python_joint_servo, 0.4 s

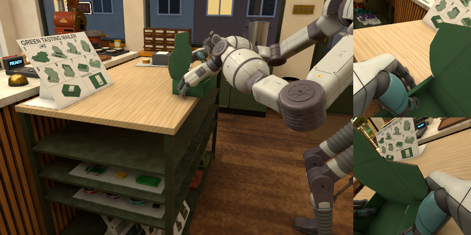R joints 67 39 -40 94 84 -54 41, 776 -68 935, -25 80 -55, 97 19 -16, 84, tips 24 5 153, 30 110 155, 6 110 154. L joints 68 44 -52 116 23 -83 134, 766 158 895, 47 -51 -72, -48 -83 28, 14, tips 23 -41 152, 31 -77 154, 6 -75 152. Torso joints 446. Base. Camera 469 1294 1240, 26 -88 -39, -96 -29 1
right.servo_j([1.178, 0.685, -0.701, 1.640, 1.473, -0.939, 0.709])
right.gripper.move(0.084)
right.move_thumb(0.024, 0.005, 0.153)
right.move_index(0.030, 0.110, 0.155)
right.move_middle(0.006, 0.110, 0.154)
left.servo_j([1.179, 0.769, -0.903, 2.018, 0.393, -1.456, 2.332])
left.gripper.move(0.014)
left.move_thumb(0.023, -0.041, 0.152)
left.move_index(0.031, -0.077, 0.154)
left.move_middle(0.006, -0.075, 0.152)
torso.move(0.446)
base.move(0.000, 0.000, 0.000)

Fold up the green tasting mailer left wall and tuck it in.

right.servo_j([1.156, 0.681, -0.700, 1.637, 1.459, -0.904, 0.665])
right.gripper.move(0.069)
right.move_thumb(0.002, 0.015, 0.151)
left.servo_j([1.195, 0.756, -1.002, 2.036, 0.182, -1.492, 2.301])
left.gripper.move(0.000)
left.move_thumb(0.024, -0.044, 0.151)
left.move_index(0.029, -0.072, 0.152)
left.move_middle(0.006, -0.072, 0.151)
